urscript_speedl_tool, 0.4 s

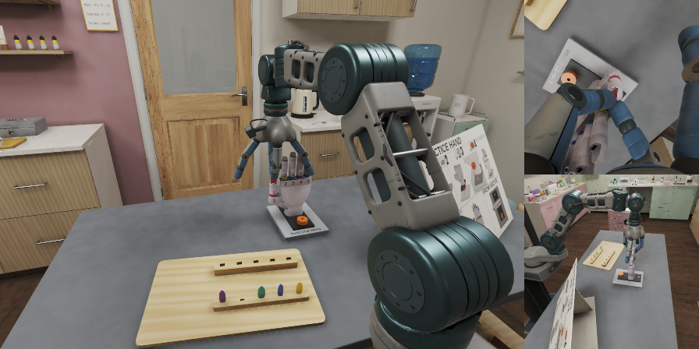R 33 300 683, 0 100 0, -11 0 99, 0, tips 0 -8 156, 98 0 156, 0 9 156, -101 0 155. Base. Camera 1322, 0 41 91, 100 0 0

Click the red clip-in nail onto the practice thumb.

speedl(in_tool([0.000, 0.000, 0.010, 0.00, 0.00, 0.00]), a=5)
rq_move(255)
set_thumb([0.000, 0.000, 0.000])
set_index([0.000, 0.000, 0.000])
set_middle([0.000, 0.000, 0.000])
set_ring([0.007, 0.000, 0.003])
set_base([0.000, 0.000, 0.000])
